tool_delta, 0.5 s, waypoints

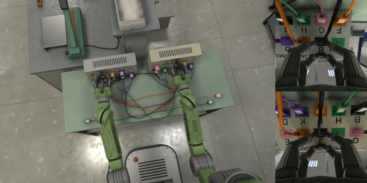R 222 1042 430, -14 32 94, -99 0 -15, 19, tips 18 -19 146, 18 16 146, -18 5 148, -18 -6 148. L -195 1043 358, -14 33 93, -99 0 -15, 19, tips 19 17 146, 18 -18 146, -18 -6 146, -18 5 146. Base. Camera 2014, 0 97 25, 100 0 0

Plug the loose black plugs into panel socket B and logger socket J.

R496499485501512501518t500489500i500511500m500514499r500486499 L496499485499513499518t500511500i500490500m500485500r500515500 B500500500
